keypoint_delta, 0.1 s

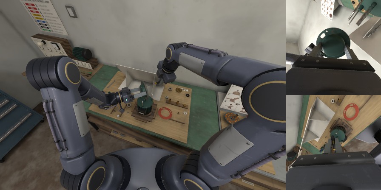R 103 431 440, -13 96 26, 33 29 -90, 11. L -6 484 412, 94 1 34, -31 47 83, 75. Base. Head 0 52. Camera 792, 0 79 62, 100 0 0

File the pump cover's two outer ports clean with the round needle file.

R470498496505502491498496510 L499500499505499489495497512 B500500500
